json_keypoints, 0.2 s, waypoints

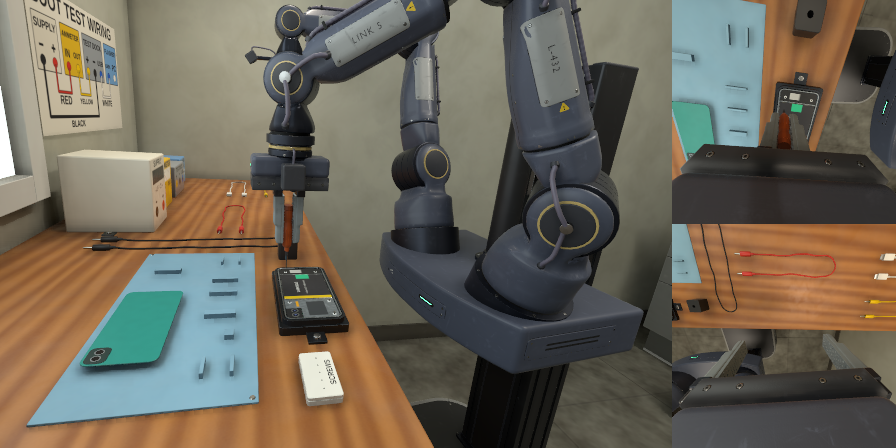R 362 -361 1069, 0 0 -100, 0 -100 0, 110. L 435 37 910, 0 0 -100, -100 6 0, 14. Camera 550 571 1085, -33 -90 -27, -94 32 7
{"right": {"points": [362.3, -361.1, 1189.5, 362.1, -296.1, 1069.4, 362.1, -426.1, 1069.5]}, "left": {"points": [435.1, 37.1, 1030.1, 417.9, 37.9, 910.2, 451.6, 35.9, 910.1]}}

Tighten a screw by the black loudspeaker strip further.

{"right": {"points": [362.1, -360.9, 1189.5, 361.9, -296.0, 1069.4, 361.9, -426.0, 1069.5]}, "left": {"points": [433.6, 29.5, 1028.5, 424.5, 26.1, 908.5, 443.5, 33.6, 908.5]}}
